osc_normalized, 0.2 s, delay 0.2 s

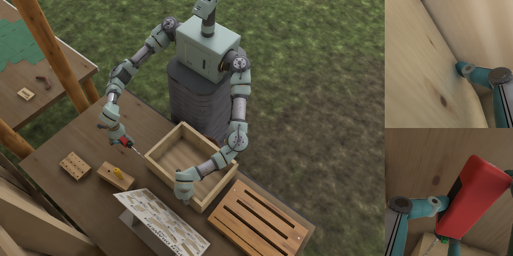R 596 -114 844, 1 2 -100, -100 9 -1, 83, tips 0 -7 139, 64 42 147, -49 41 150. L 602 336 809, 0 0 -100, -100 4 0, 7, tips 0 17 146, 5 -7 142, -4 -7 142. Base. Camera 911 605 2141, -41 -31 -86, -63 78 2

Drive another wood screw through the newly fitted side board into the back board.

[0.000, 0.014, -0.001, 0.000, 0.000, 0.000, 0.05, 0.000, 0.000, 0.000, 0.000, 0.000, 0.000, 0.000, 0.000, 0.000, 0.000, 0.000, 0.000, 0.000, 0.000, 0.000, 0.29, 0.000, 0.000, 0.000, 0.000, 0.000, 0.000, 0.000, 0.000, 0.000, 0.000, 0.000, 0.000]
